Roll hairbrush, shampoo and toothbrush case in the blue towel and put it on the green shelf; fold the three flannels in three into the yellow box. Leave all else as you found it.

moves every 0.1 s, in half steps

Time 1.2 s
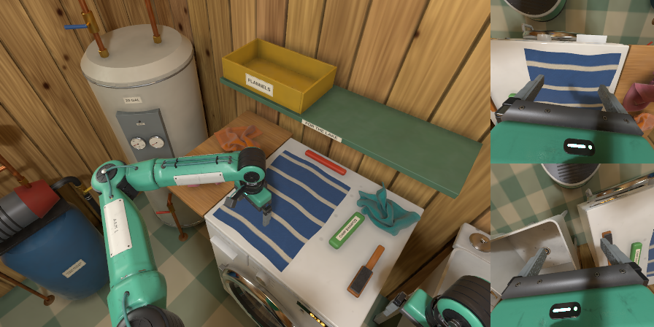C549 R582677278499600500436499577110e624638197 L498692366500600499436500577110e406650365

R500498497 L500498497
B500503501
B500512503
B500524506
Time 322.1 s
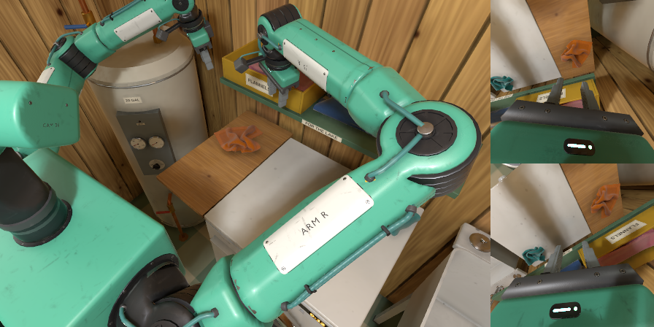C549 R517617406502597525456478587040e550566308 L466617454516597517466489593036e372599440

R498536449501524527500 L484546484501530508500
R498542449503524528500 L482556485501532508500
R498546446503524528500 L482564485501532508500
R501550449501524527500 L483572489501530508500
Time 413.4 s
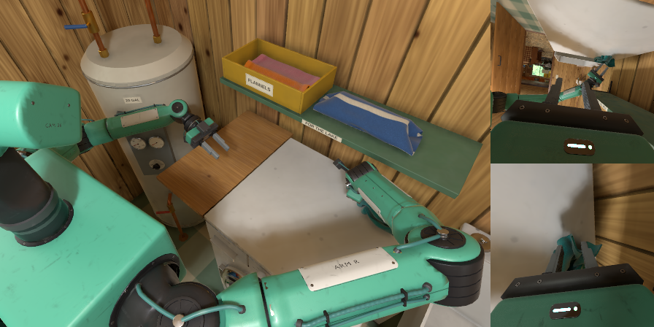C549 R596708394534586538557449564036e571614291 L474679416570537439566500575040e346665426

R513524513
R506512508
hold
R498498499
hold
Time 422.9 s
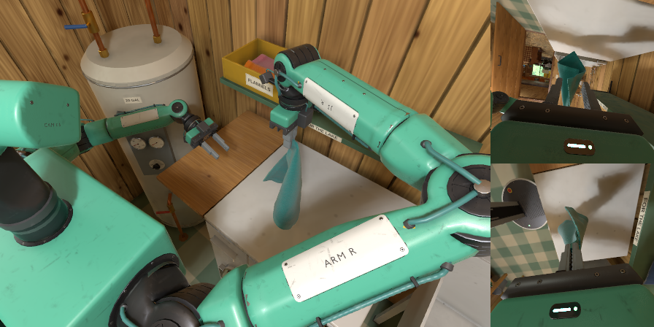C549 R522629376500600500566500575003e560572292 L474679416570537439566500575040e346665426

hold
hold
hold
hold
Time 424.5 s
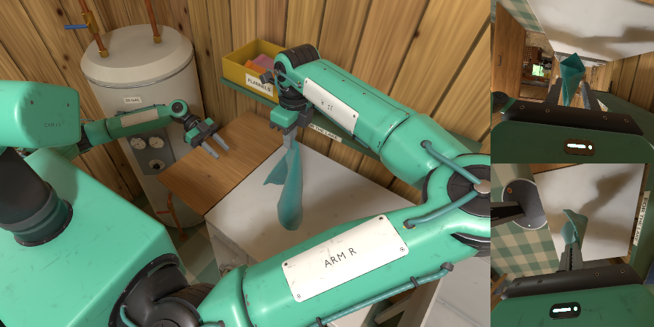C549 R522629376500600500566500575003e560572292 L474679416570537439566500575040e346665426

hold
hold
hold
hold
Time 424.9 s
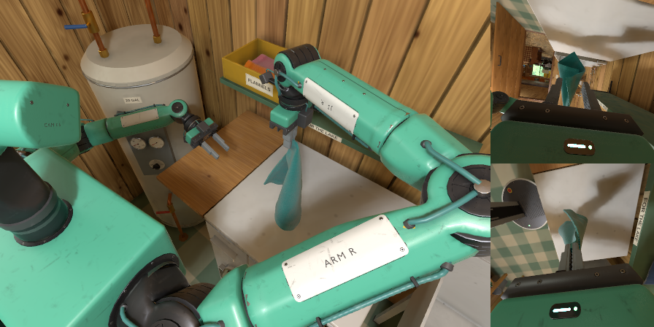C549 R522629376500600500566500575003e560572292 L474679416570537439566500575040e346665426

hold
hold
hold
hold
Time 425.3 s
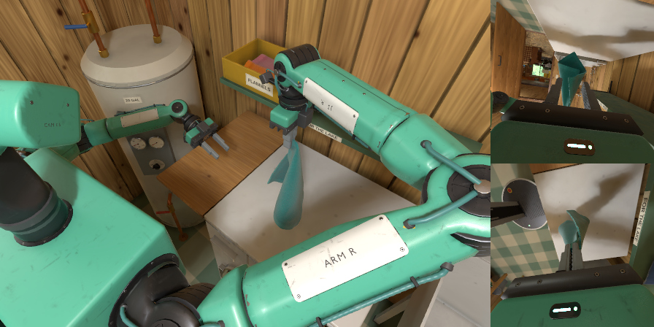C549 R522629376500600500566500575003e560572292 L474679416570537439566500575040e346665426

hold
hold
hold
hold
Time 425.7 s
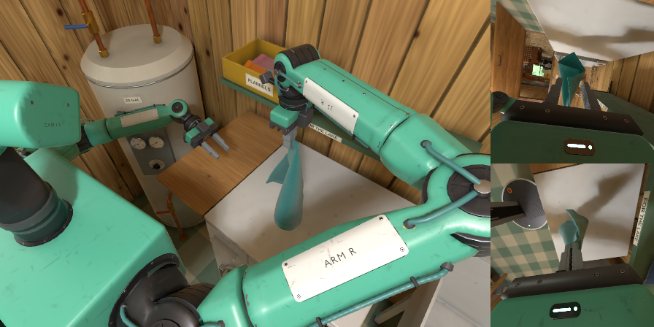C549 R522629376500600500566500575003e560572292 L474679416570537439566500575040e346665426

hold
hold
hold
hold
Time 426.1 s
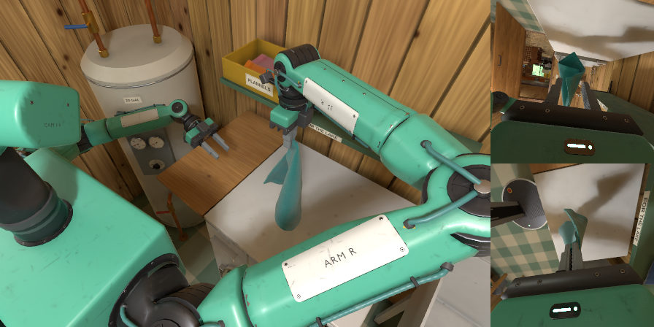C549 R522629376500600500566500575003e560572292 L474679416570537439566500575040e346665426

hold
hold
hold
R498498499500506500500 L503498497
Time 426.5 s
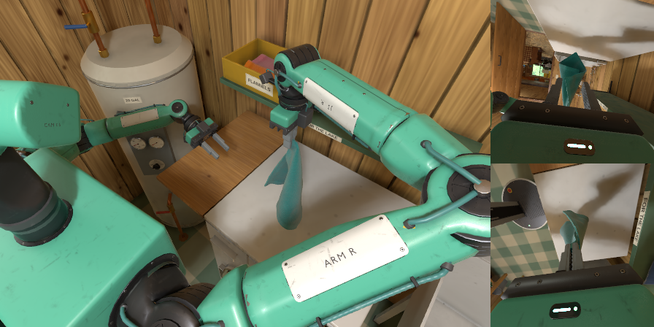C549 R522629376500600500566500575003e560572292 L474679416570537439566500575040e346665426

R498498499500514500500 L505500497500502497500
R500498497500520500500 L508500496498502496500
R500500497500522500500e495492503 L511500496497500497500
R500500497500524500500 L514502496497500497500
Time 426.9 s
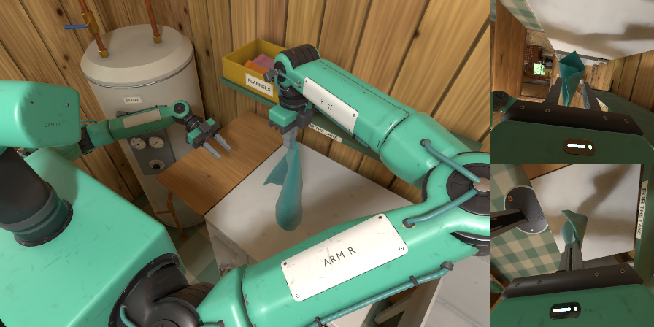C549 R522629376500600500575500566003e559571292 L476679416570535438567500575040e348666426

R498500499500524500500 L514502496497500497500
R498502499500526500500 L512502495498500496500
R500502497500526500500 L514502493498500496500
R500502497500524500500 L516504493497500497500
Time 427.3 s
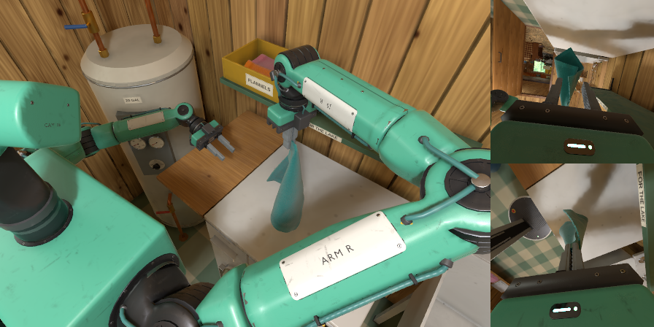C549 R522630376500600499586500550003e559570292 L479680415571532437567500574040e351668425

R500502497500524500500 L516502493497500497500
R500502497500524500500 L515502492
R500504497500524500500 L515504492498500496500
R500504497501524498500e495492503 L516504493e517506498
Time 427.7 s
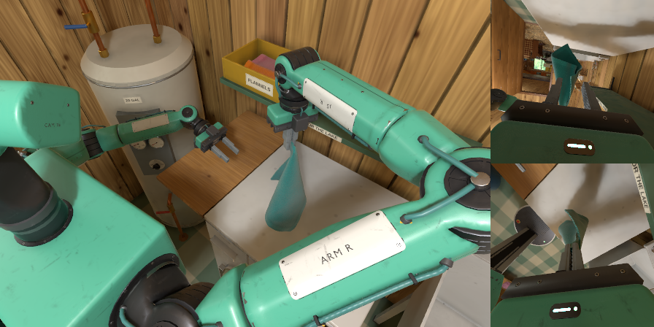C549 R522631376500600499594500534003e558570292 L483681414571529436567500574040e354671424

R498504499501526498500 L516504493497500497500e518506500
R497504497500526500500 L516504493497500497500e518510497
R500508497500524500500 L518504491498500496500e519512495
R500510497500524500500 L519504490497500495500
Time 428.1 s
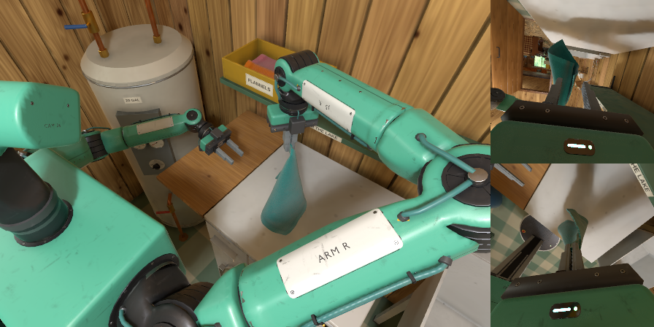C549 R522633376500600499599500516003e558568291 L487683412572526435567499574040e358672424

R498512499500524500500 L517506488495500496500
R498518499500524500500 L519506487495500496500
R498522499501524498500 L520506488497498495500
R498526496501524498500 L520508488497498495500
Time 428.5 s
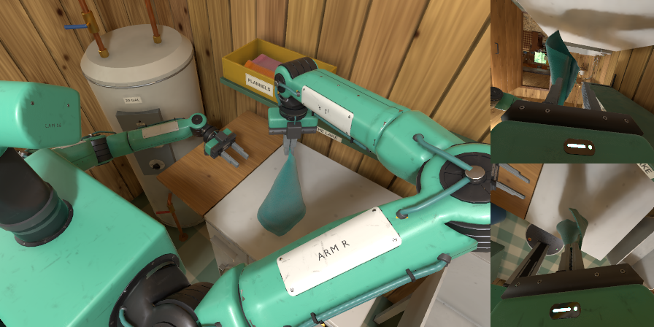C549 R522637376500600499600500498003e558569292 L492684410573521435567500575040e361676422

R498526496502524501500 L521506487495500496500
R500522497500520500500 L516504490495500496500
R498514499500512500500 L509504492
R497504497500506500500 L502502494
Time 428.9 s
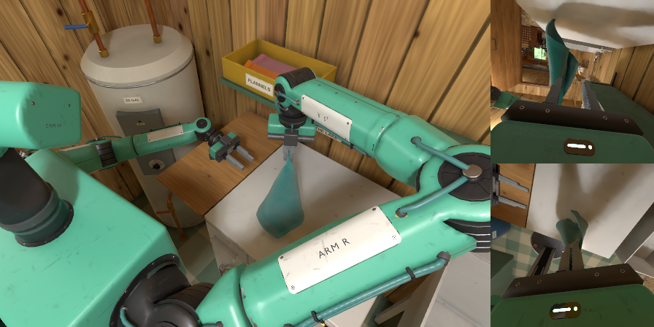C549 R522642376500600499599500484003e558570293 L495686408573518435567500575040e365679420

R497498497 L500498497
hold
hold
hold
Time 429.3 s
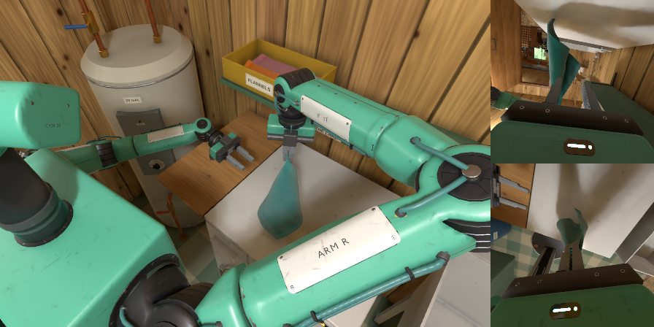C549 R522642376500600499599500483003e558570293 L496686408574518435566500575040e365679420

hold
R498498499
hold
hold
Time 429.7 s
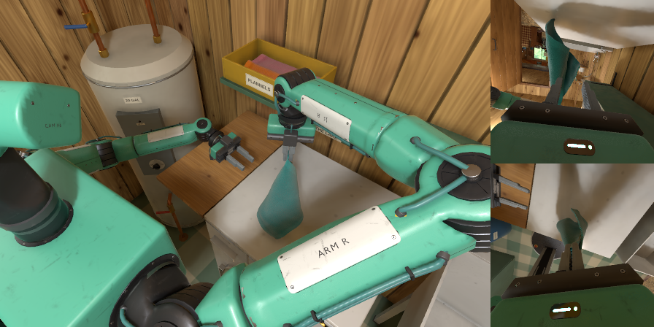C549 R522642376500600499599500483003e558570293 L496686408574518435566500575040e365679420

hold
hold
hold
hold
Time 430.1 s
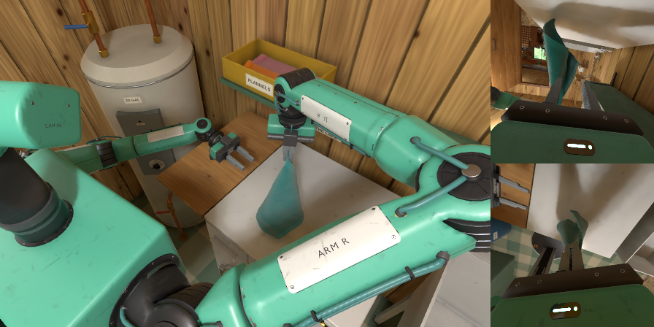C549 R522642376500600499599500483003e558570293 L496686408574518435566500575040e365679420

hold
hold
hold
hold
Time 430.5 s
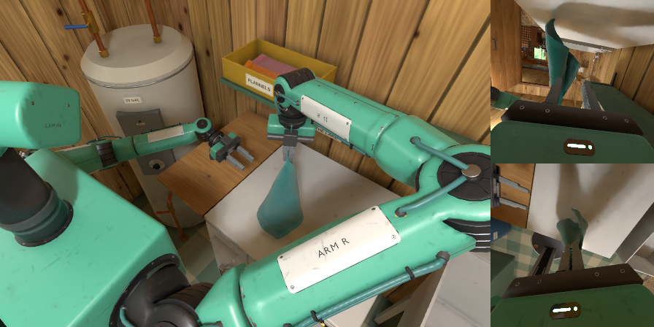C549 R522642376500600499599500483003e558570293 L496686408574518435566500575040e365679420

hold
hold
hold
hold
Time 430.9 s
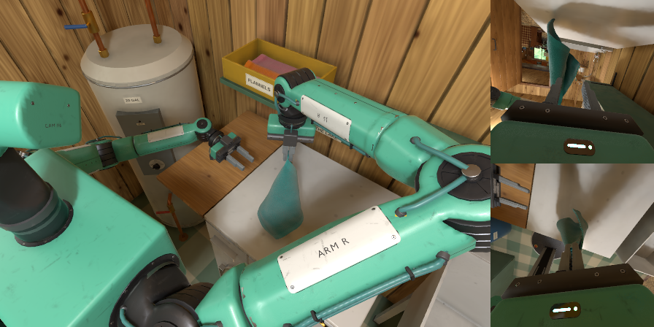C549 R522642376500600499599500483003e558570293 L496686408574518435566500575040e365679420

hold
hold
hold
hold
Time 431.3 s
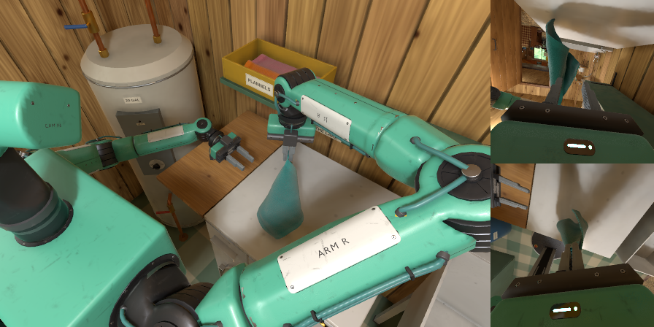C549 R522642376500600499599500483003e558570293 L496686408574518435566500575040e365679420

hold
hold
hold
hold
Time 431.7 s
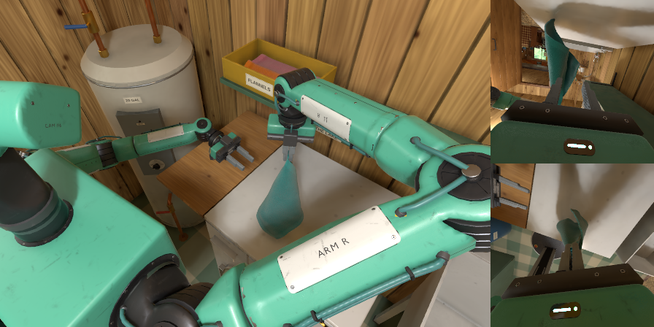C549 R522642376500600499599500483003e558570293 L496686408574518435566500575040e365679420

hold
L511498493
L524500486
L537500481e538500498
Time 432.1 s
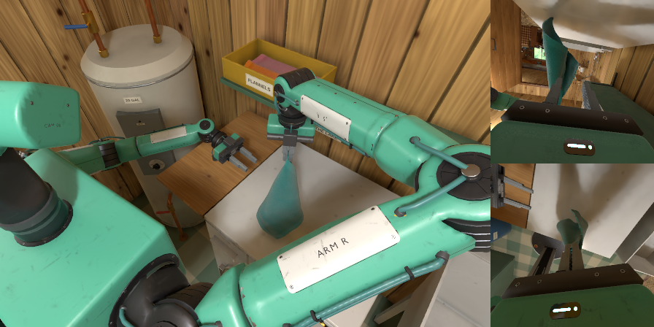C549 R522642376500600499599500483003e558570293 L499686407573518434567500575040e368679420

L544502479e545500499
L546500479e548502496
L545502477498500499496e546504494
L541502472
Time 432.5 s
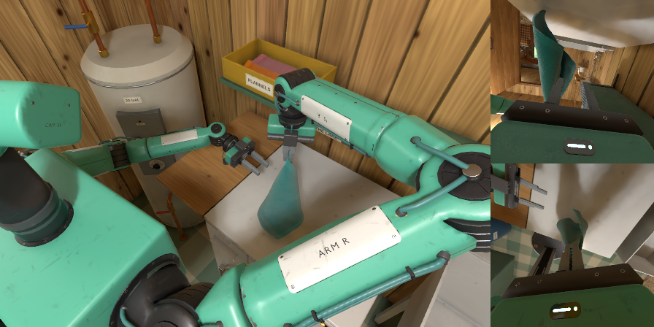C549 R522642376500600499599500483003e558570293 L510687402573517434567500574036e377680419

L541502469
L540502468
L538504467
L537504465
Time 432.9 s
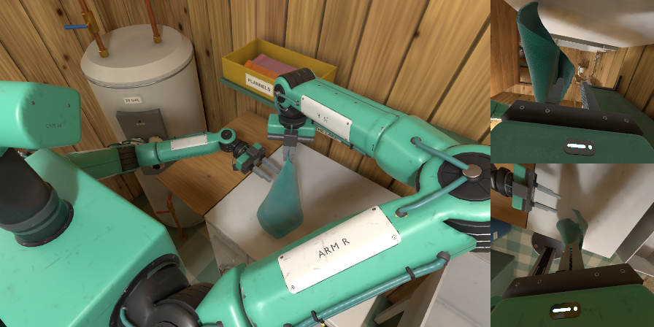C549 R522642376500600499599500483003e558570293 L519688395573517434567500574036e385681417

L538502464
L537504465e537500489
L534506466e535498490
L525504474
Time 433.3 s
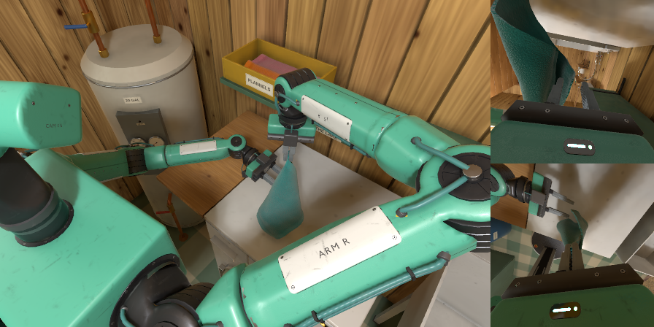C549 R522642376500600499599500483003e558570293 L526689389573517434567500574036e393682414

L517502483
hold
hold
L496498499
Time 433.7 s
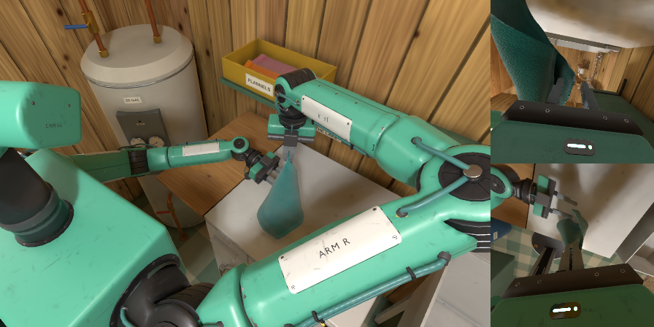C549 R522642376500600499599500483003e558570293 L529690387573517434567500575036e396682413

hold
hold
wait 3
L501502496
L505504494500500500496
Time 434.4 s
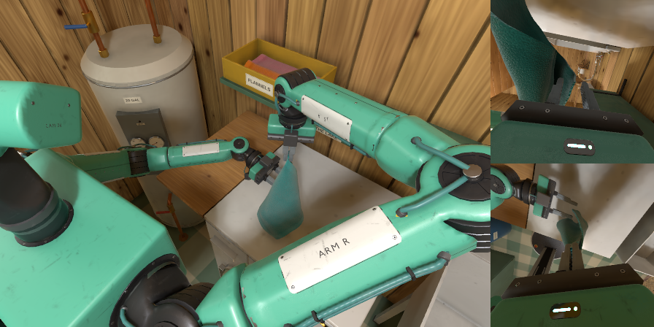C549 R522642376500600499599500483003e558570293 L529690386573517434567500575036e396682413

L504504493
L504504493
hold
hold
